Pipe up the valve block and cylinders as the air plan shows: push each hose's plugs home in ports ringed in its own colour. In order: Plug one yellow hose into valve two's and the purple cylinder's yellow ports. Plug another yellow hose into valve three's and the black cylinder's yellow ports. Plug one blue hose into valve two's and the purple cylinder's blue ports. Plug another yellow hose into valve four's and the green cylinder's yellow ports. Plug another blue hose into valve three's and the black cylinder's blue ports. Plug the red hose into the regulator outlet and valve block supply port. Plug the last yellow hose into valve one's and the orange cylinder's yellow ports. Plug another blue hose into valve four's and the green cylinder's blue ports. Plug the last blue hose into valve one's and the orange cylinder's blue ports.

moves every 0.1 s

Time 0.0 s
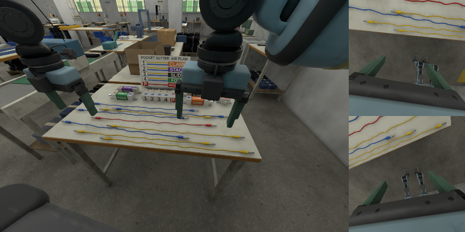C541 R519552301500600501597500475110e587511266 L425561319500600499597500476110e372507264 E515541

R500500500500500500460
R508502499499497500460
R520506498498492499460
R536511498497486498460
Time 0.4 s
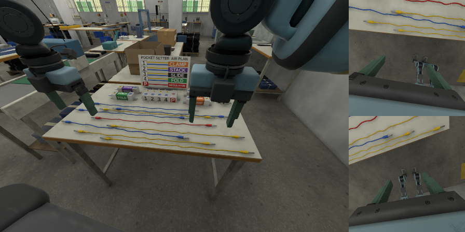C541 R525554300501600499599499483073e590512266 L425561319500600499597499476110e372507264 E515541

R550515497495480497460
R557517496494477497462e537513484
R559518496494476497500e535503478
R559517496494476496500e532502477
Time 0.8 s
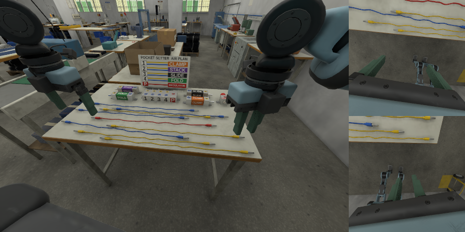C541 R550561299507599492598494518028e605517259 L425561319500600499597499476110e372508264 E515541

R559517495494475496500e529503477
R560518496494475496500e528507477
R559517497494476496500e524504477
R560517497494476496500e523505476
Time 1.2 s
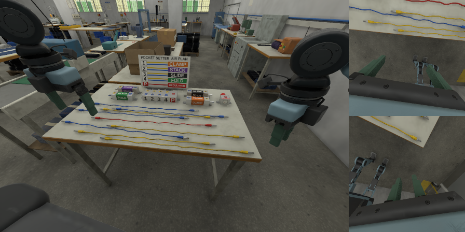C541 R576569297517598487585492552028e618519249 L425561319500600499597499476110e372507263 E515541

R559516497495476497500e522509477
R559517497494476497500e521513478
R559517497494476496500e519513478
R559518497494475496500e517513479
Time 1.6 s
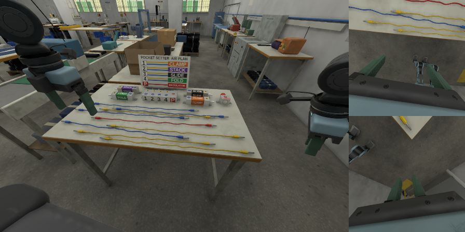C541 R602577295526596487560495580028e627524239 L425561319500600499597499476110e372507263 E515541

R559517498495475496500e516511477
R554515498495478497500
R547513498495481497500
R536510500497485497500
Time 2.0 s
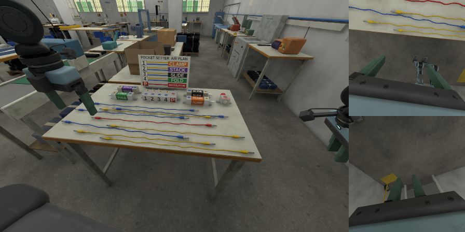C541 R624583294534593489532499595028e633529230 L425560319500600499597499476110e372507263 E515541

R524507500498489498500
R513504500499494499500
hold
hold
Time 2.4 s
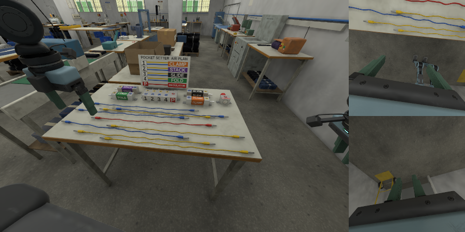C541 R629584294536593490525500597028e635531227 L425560319500600499597500476110e372507263 E515541

hold
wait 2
L499500500
L496500501
L493500501
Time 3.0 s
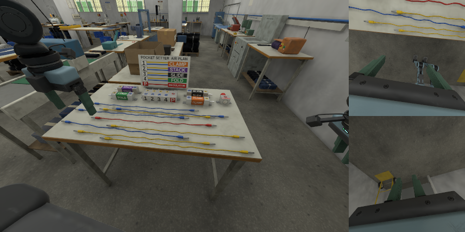C541 R629584294536593490525500597028e635531227 L424560319500600499597500476110e371508263 E515541

L489500501501500500500e495502494
L486501501501501500500e493503492
L483502502501501500500e492506492
L480503502501501500500e491509491
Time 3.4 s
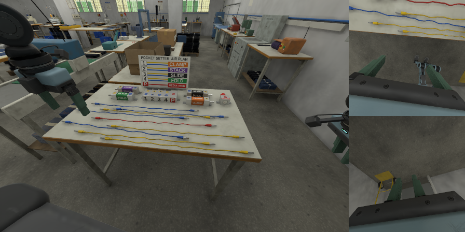C541 R629585295536593490525500597028e635531227 L417562320501600501597500475110e369510261 E515541

L478503501501502500500e490511489
L477505501501502500500e490512489
L476507500501503499500e489514489
L475508500501504499500e489517490
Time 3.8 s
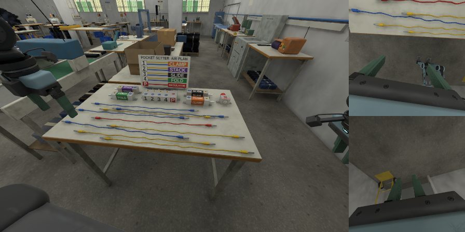C541 R629585295536593491525500597028e635531227 L407564320502600502596499470110e364516256 E515541

R500500500 L475511500500504499500e489519490
L476514500500505499500e490521492
L479516500500506499500e491523494
L482518500499508499500e492525496
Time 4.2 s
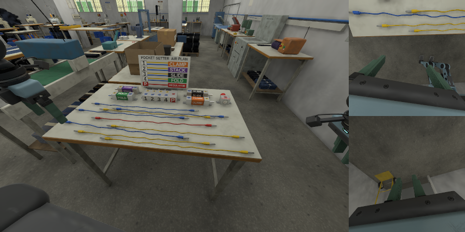C541 R629585295536593490525500597028e635531227 L397570320505600502593496462110e359525252 E515541

L484521500499509499500
L488522502499510499500e495526500
L493523503498512499500e497527504
L497524504498514499500e499527508
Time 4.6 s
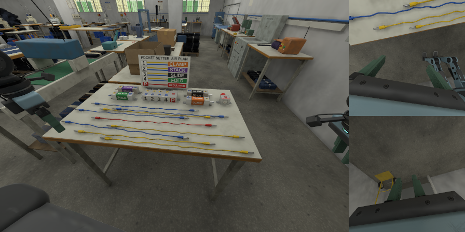C541 R629585295536593490525500597028e635531227 L393580321507600499584493447110e357537252 E515541

L501524506499515499500e501526511
L506522507499516500500e503527513
Re499499500 L510521509499517501500e506525517
L513518511499518501500e508520520
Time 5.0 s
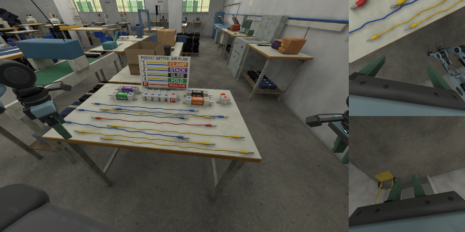C541 R629585295536593491525500597028e635531227 L396590325506600495568492427110e359549258 E515541

L515516513499519502500e510518521
L517513513499520503500e512514523
L519510514500520504500e514510525
L519507515500520505500e513507522
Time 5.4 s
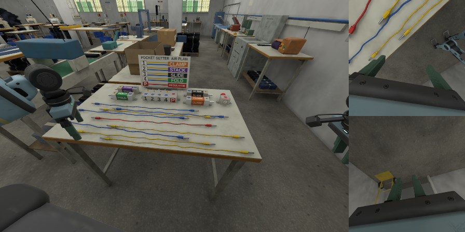C541 R629585294536593490525500597028e635531227 L404595331500600493544494410110e364555268 E515541

L520504515501520505500e515503524
L519500515501519506500e516500524
L518497515501518507500e516500522
L517495515501518507500e516496521
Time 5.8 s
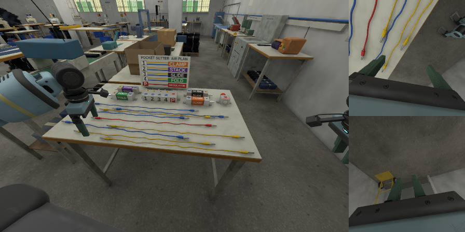C541 R629585295536593490525500597028e635531227 L412595337489599496516498401110e371556278 E515541

L515494514501517508500e515493519
L514492513501515508500e515492518
L512491512501513508500e514490516
L510490511502512508500e512489513
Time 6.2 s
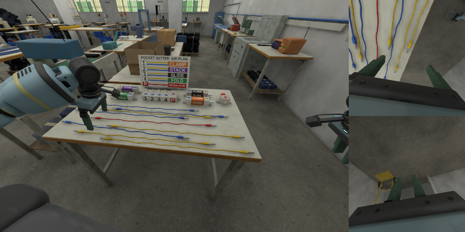C541 R629585295536593490525500597028e635531227 L418591343476597501493500400110e377552286 E515541

L509489510502511507500e511490511
L508490508501510507500e509491509
L506491507501508506500e508491508
L505492506501506505500e508493507
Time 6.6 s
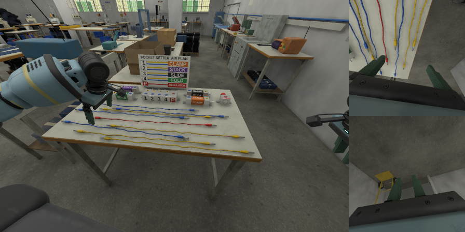C541 R629584294536593490525500597028e635531227 L421586346467594507480501402110e382547291 E515541

L503493505501505504500e505494504
L502496504500503503500
L501498502500502502500
hold
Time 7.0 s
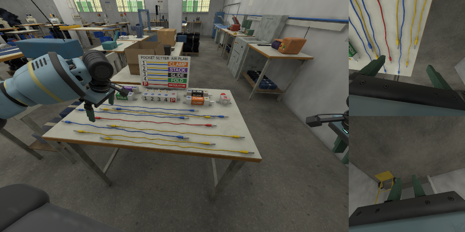C541 R629585294536593490525500597028e635531227 L422585348464593509475500403110e384546292 E515541

hold
L500499500
R500495500e502508500 L500494500e502504501
R500485501501499500500e503514500 L500485500501500500500e502500500
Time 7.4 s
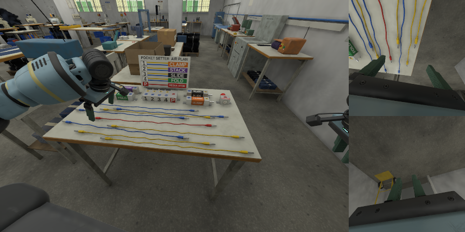C541 R629584295536593491525500597028e635533228 L422584348464593510475500403110e384548293 E515541

R500478500e501514501 L500478500e502490499
R500475499e499511502 L500475500e503482499
R500477500e497506503 L500477500e503480498
R500484501e495503503 L500484500e503483497
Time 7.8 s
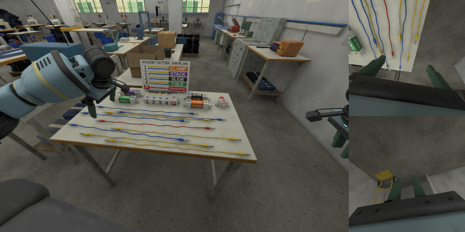C541 R630583299536593492524499597028e636547232 L423583352464593510475501403110e386551296 E515541

R500493500e495499501 L500493500499500500500e502486497
R500501499499501500500 L500502500
R500504500499500500500
hold
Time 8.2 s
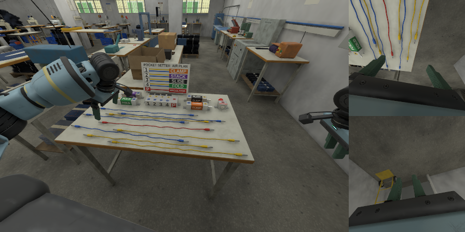C541 R631587300536593490525501597028e635552234 L423588354464593509475500403110e387552297 E515541

hold
hold
B501501500
B506504501
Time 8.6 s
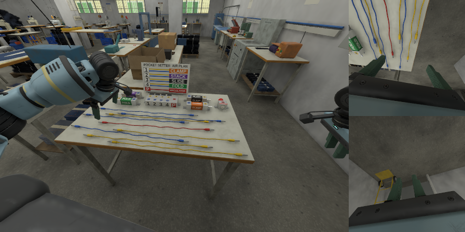C541 R631587301536593491525500597028e635552234 L423587354464593510475500403110e387552297 E515541

B514510503
B522515505
R498500504 B529520507
B535525509
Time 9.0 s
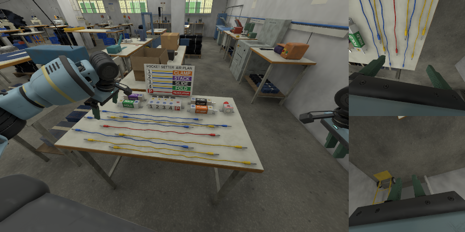C541 R631587301536593491525500597028e635552234 L423587354464593510475500403110e387552297 E515541

B540529510
B544531510
B547534511
B550536512
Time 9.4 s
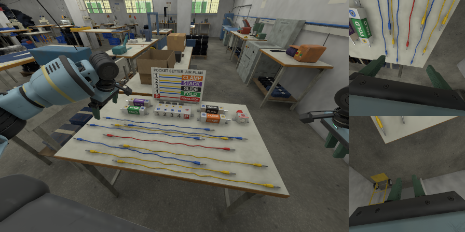C541 R631587301536593491525500597028e636552231 L423587354464593510475500403110e389552295 E514541

B551537512
B551537512
B551536512
B548534511
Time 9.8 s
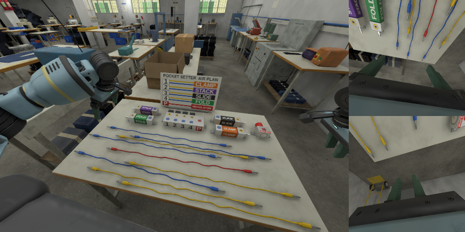C541 R631587300536593490525500597028e636552230 L423587354464593510475500403110e389552294 E515541

B544531510
B540529510
B535525509
B529521507
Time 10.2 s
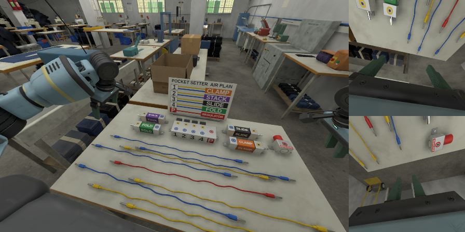C541 R631587300536593490525500597028e636552232 L423587354464593509475500403110e388552295 E515541

B522516505
B515511503
B508505502
hold
